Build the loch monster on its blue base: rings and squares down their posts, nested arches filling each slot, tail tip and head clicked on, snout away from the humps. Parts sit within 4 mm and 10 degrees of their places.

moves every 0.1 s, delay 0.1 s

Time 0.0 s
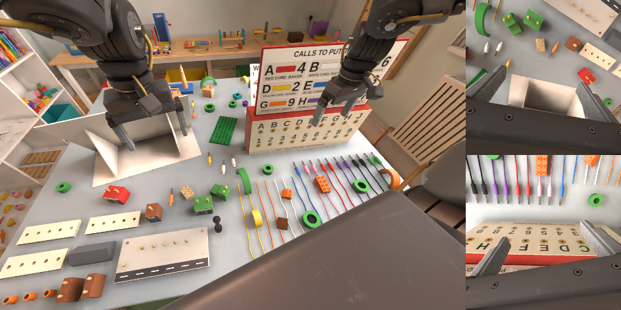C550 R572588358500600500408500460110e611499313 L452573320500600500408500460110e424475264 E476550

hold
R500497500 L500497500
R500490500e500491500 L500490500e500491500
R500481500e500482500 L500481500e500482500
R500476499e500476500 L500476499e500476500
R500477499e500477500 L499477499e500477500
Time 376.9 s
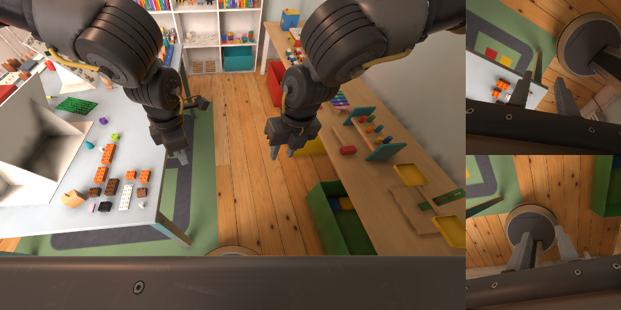C555 R528599316500600500598500519036e589507313 L461599316500600500539500408036e407504316 E500555

R500500500 B495500580
B495500583
B495500585
B496500586
R500500500500499500500 B495500588
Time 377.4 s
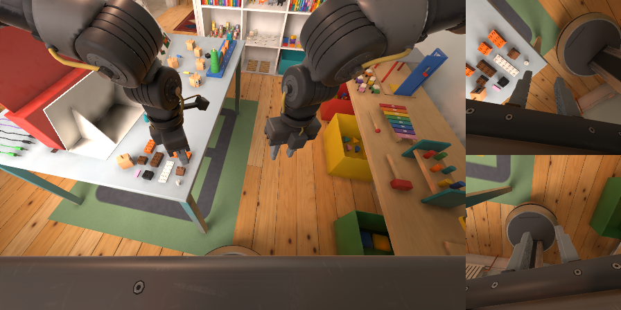C555 R528599316500600500598500519036e589507313 L461599316500600500539500408036e408504317 E500555

B495500590
B495500590
L499499499 B495500589
B495500590
B495500590
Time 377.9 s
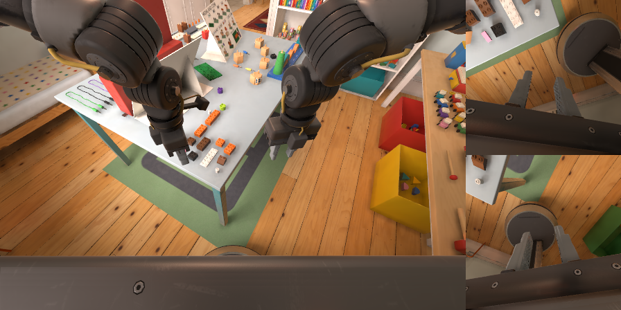C555 R528599316500600500598500520036e589507313 L461599316500600500539500408036e408504317 E500555

B495500589
B495500588
B495500588
B495500585
B495501582
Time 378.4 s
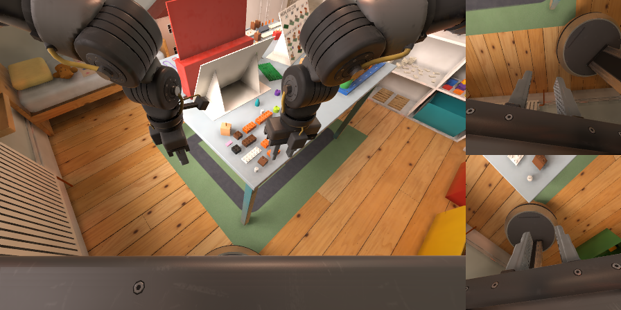C555 R528599316500600500598500520036e589507313 L461599316500600500539500408036e407504316 E500555

B495501580
B496501578
B496501575
B496501572
L501500500 B496501569
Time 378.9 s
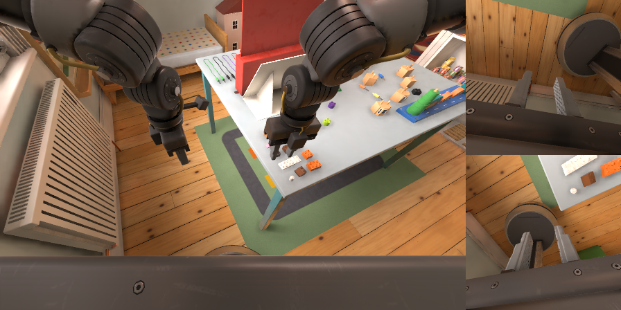C555 R528599316500600500598500520036e588507313 L461599316500600500539500408036e407504316 E500555

B496501565
B496501562
B496501557
B497501554
B497501549
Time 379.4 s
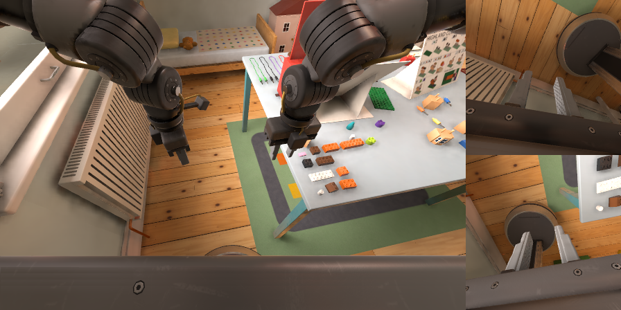C555 R528599316500600500598500520036e588507314 L461599316500600500539500408036e406504315 E500555

B497501543
R501500499 B497501538
B498501534
L501500500 B498501528
B498501522
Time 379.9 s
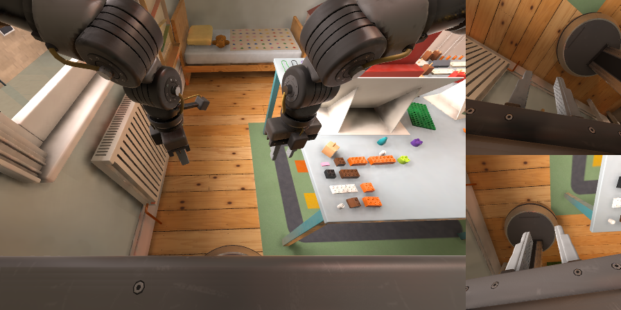C555 R528599316500600500598500520036e586507316 L461599316500600500539500408036e404504314 E500555

R501500500500501500500 B498501518
L501499500 B499501513
B499501508
hold
R501500500
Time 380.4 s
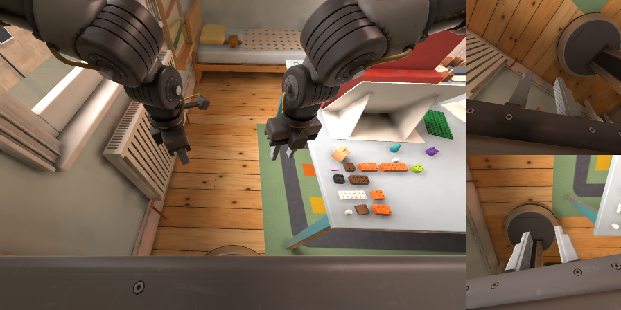C555 R529599316500600500598500519036e586507315 L461599316500600500539500408036e405504314 E500555

hold
hold
hold
B500500500
B501500500
B504500500
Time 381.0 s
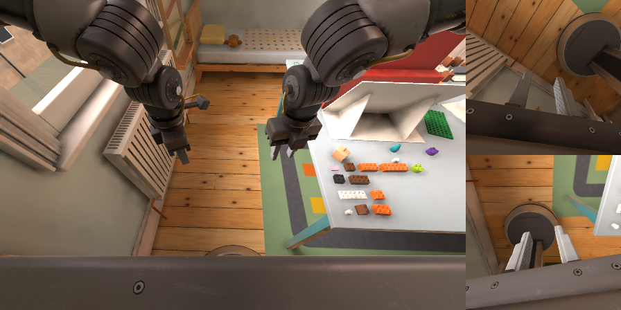C555 R529599316500600500598500519036e586507315 L461599316500600500539500408036e405504314 E500555

B507500499
B511500498
B514500497
B518500496
B522500495
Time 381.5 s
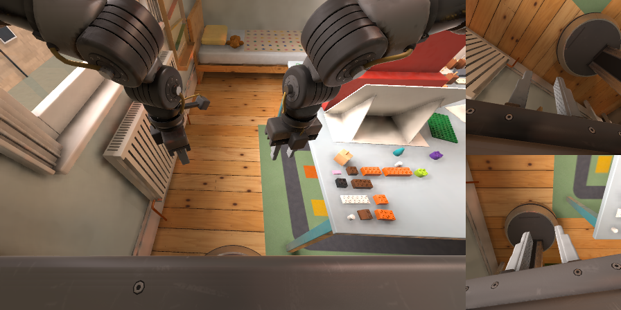C555 R529599316500600500598500519036e586507317 L461599316500600500539500408036e405504315 E500555

B525500494
B528499493
B531499492
B534499493
B538499494
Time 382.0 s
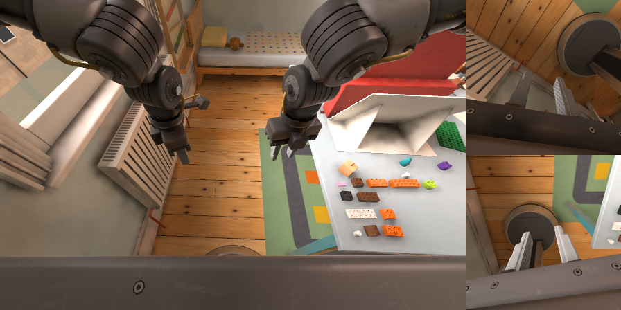C555 R529599316500600500598500519036e586507316 L461599316500600500539500408036e405504314 E500555

B541499494
B544499494
B547498495
B550498496
B552499498
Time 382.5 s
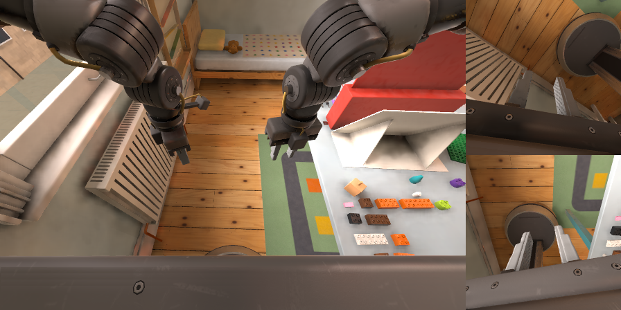C555 R529599316500600500598500519036e586507316 L461599316500600500539500408036e405504314 E500555

B554499500
B558499499
B559499499
B562499500
B564499500
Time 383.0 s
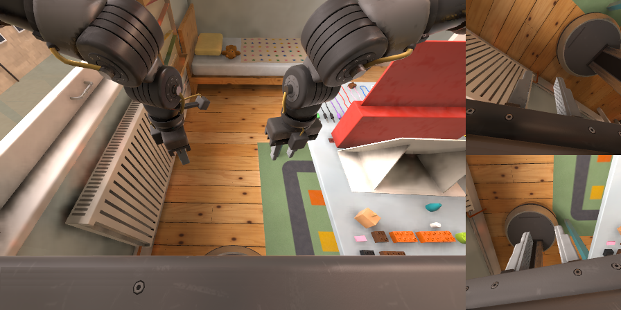C555 R529599316500600500598500519036e586507316 L461599316500600500539500408036e405504314 E500555

B567499500
B568499501
B569499501
B571499501
B572499500
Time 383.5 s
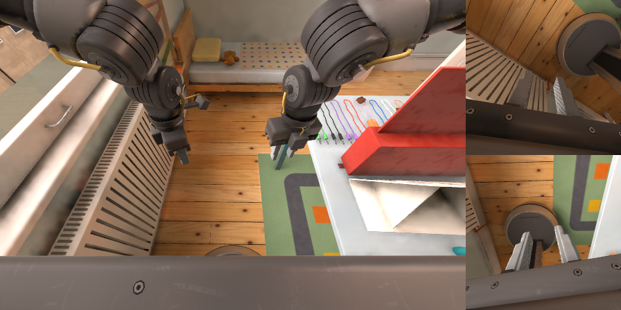C555 R529599316500600500598500519036e586507319 L461599316500600500539500408036e405504317 E500555

B574500500
B574500500
B576500499
B576500498
B577500499
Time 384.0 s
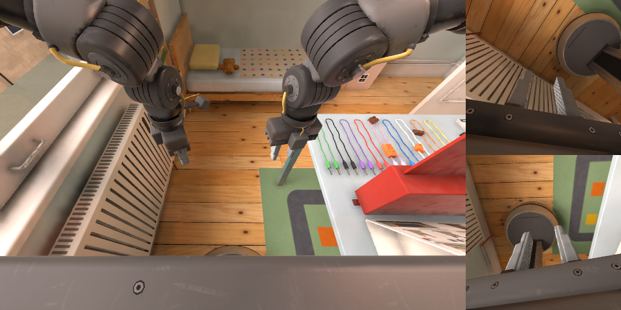C555 R529599316500600500598500519036e586507315 L461599316500600500539500408036e405504314 E500555

B577500498
B579500498
B578500498
B577500498
B578499498
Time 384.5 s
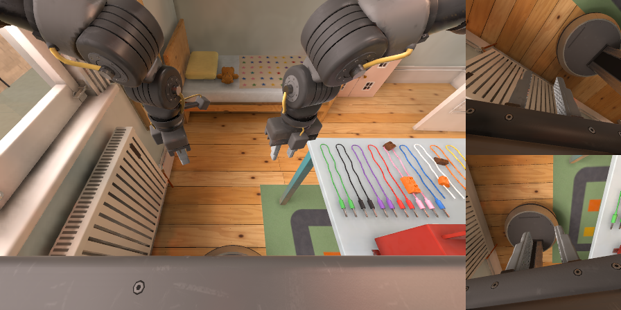C555 R529599316500600500598500519036e586507319 L461599316500600500539500408036e405504318 E500555

B578499498
B577500500
B576500501
B575500499
B575500498
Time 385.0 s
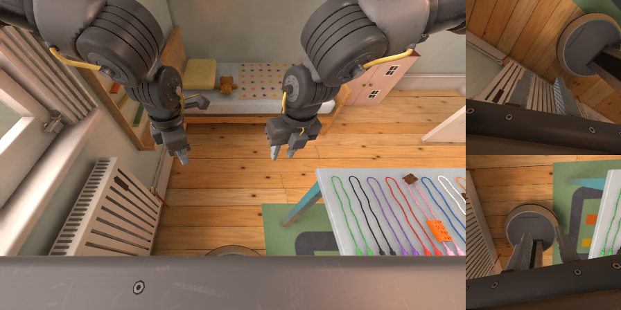C555 R529599316500600500598500519036e586507315 L461599316500600500539500408036e405504313 E500555

B573500498
B573500498
B570500498
B570500498
B567500498
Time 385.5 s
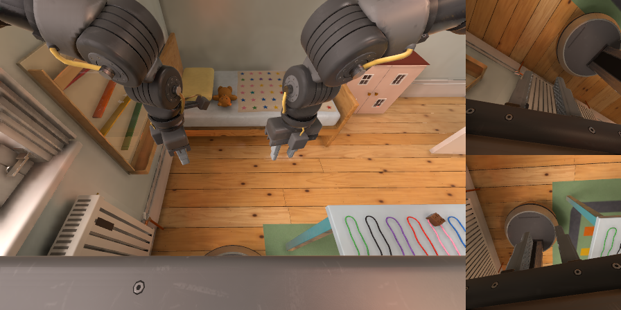C555 R529599316500600500598500519036e586507319 L461599316500600500539500408036e405504317 E500555

B565500498
B564500498
B563500499
B560500499
B557500499
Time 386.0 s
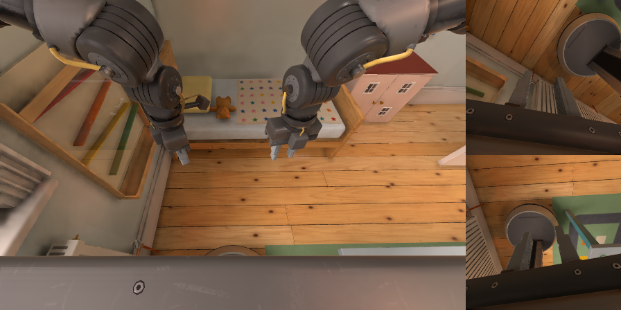C555 R529599316500600500598500519036e586507315 L461599316500600500539500408036e405504314 E500555

B554500498
B552500499
B550500499
B547500499
B544500499
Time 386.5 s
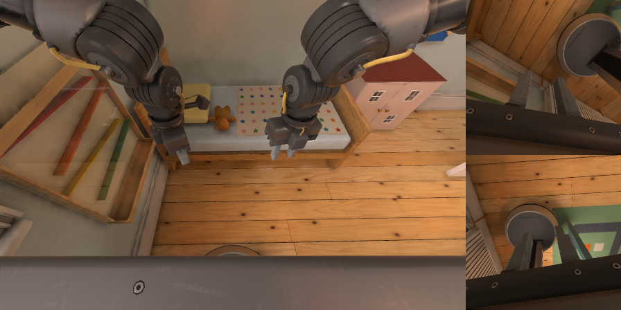C555 R529599316500600500598500519036e586507316 L461599316500600500539500408036e405504314 E500555

B541500499
B538500499
B535500499
B531500499
B528500499
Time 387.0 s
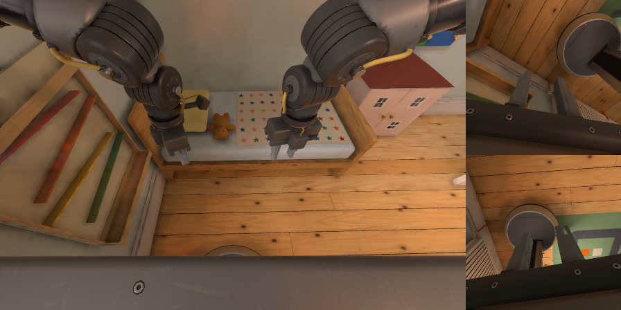C555 R529599316500600500598500519036e586507315 L461599316500600500539500408036e405504313 E500555

B525500499
B521500499
B518500500
B514500500
B511500500
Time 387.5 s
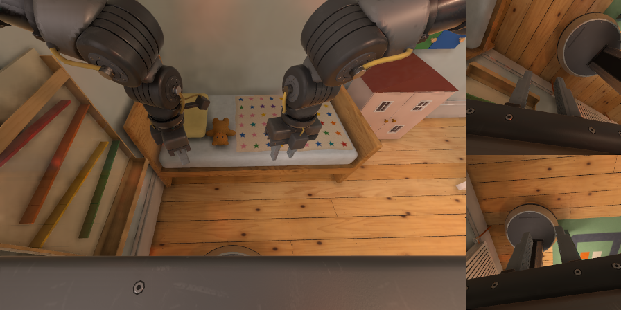C555 R529599316500600500598500519036e586507316 L461599316500600500539500408036e405504314 E500555

B507500499
hold
hold
hold
hold
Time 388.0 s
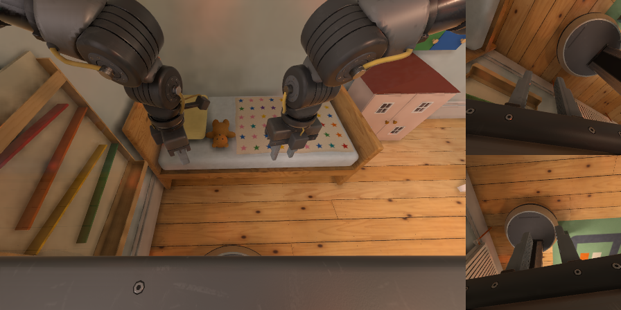C555 R529599316500600500598500519036e586507315 L461599316500600500539500408036e405504313 E500555

hold
hold
B501500499
B503500496
B506500491
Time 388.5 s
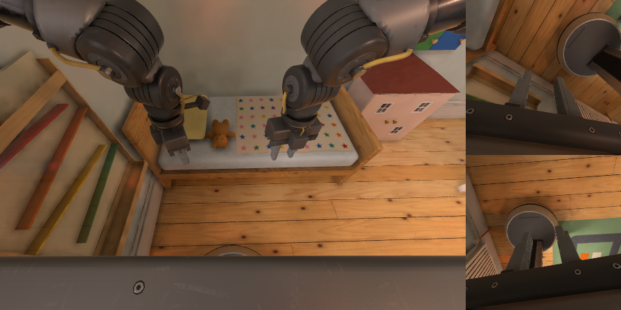C555 R529599316500600500598500519036e586507315 L461599316500600500539500408036e405504314 E500555

B509500486
B512500482
B515500478
B518500473
R501500500 B520499469
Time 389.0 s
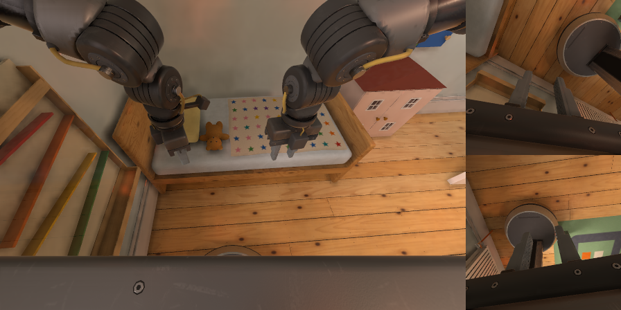C555 R529599316500600500598500519036e586507316 L461599316500600500539500408036e405504314 E500555

L501500501 B523499465
B526499461
B529499458
B531499454
B534498449
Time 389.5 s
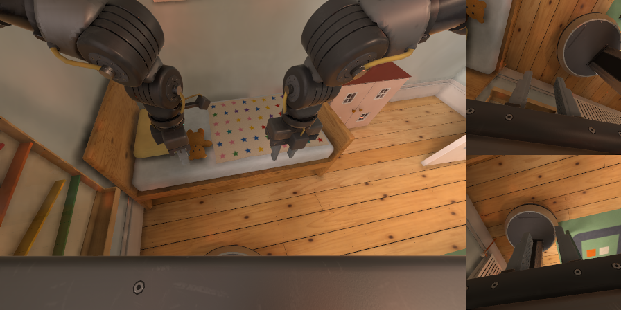C555 R529599316500600500598500519036e586507315 L461599316500600500539500408036e405504314 E500555

L501500500 B536498444
B539498442
B541498440
B543497436
B545497432
